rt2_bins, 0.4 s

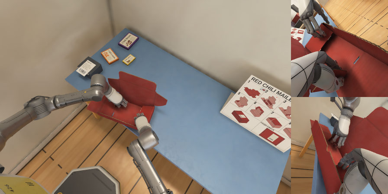R 603 -76 866, 14 0 -99, 54 84 7, 78, tips 11 3 134, 25 98 135, 7 98 135, -11 99 131. L 642 157 825, 16 22 -96, -13 97 20, 14, tips 19 -52 130, 26 -68 136, 5 -97 134, -11 -102 131. Base. Camera 367 -247 1828, 38 25 -89, 60 -80 3

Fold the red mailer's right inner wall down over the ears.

0 134 123 125 123 145 175 67 128 128 128 128 128 128 128 128 128 128 128 128 128 128 128 128 128 128 254 128 128 128 128 128 128 128 128 128 128 128 128 128 128 128
